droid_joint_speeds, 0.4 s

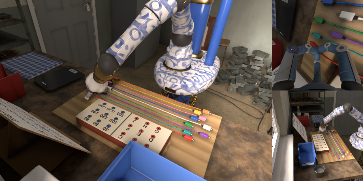R joints -11 47 -32 96 -21 45 -73, 508 -245 42, -15 -59 -80, 20 77 -60, 2, tips 0 -7 130, 9 3 133, -9 3 132. Torso joints 576. Base. Camera 968 263 521, -71 -41 -58, -52 85 3

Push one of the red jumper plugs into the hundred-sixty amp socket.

[0.00, -0.09, 0.01, -0.01, -0.01, 0.08, -0.07, 1.00, 0.000, 0.000, 0.000, 0.000, 0.000, 0.000, 0.000, 0.000, 0.000, 0.000, 0.000, 0.000, 0.000]
